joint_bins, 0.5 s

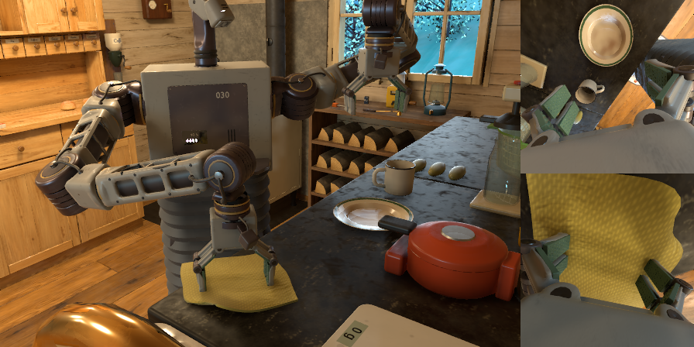R joints 71 12 -68 82 68 -104 62, 579 34 905, 0 0 -100, 2 -100 0, 112. L joints 53 113 -18 133 127 -106 33, 288 398 1153, 0 0 -100, 0 -100 0, 112. Torso joints 280. Camera 1309 7 1383, -94 10 -34, 12 99 -3

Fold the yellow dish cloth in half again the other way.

116 139 137 151 123 118 204 253 128 128 128 128 128 128 128 255 128
